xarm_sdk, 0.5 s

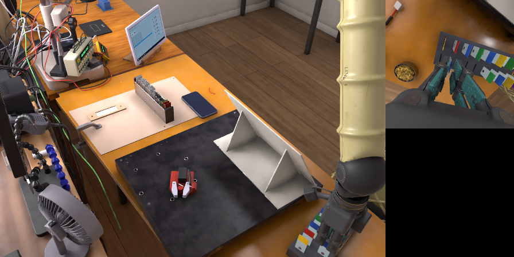R 650 46 97, 0 0 -100, -99 -11 0, 12. Base. Camera 1157 195 824, -46 -59 -67, -78 62 -1
arm.set_servo_cartesian([649.8, 45.6, 97.4, -179.9, -0.1, -83.4])
arm.set_gripper_position(91)
base.move(0.0, 0.0, 0.0)

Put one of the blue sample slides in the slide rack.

arm.set_servo_cartesian([651.5, 46.3, 86.5, -179.8, -0.1, -83.4])
base.move(0.1, 0.0, 0.0)
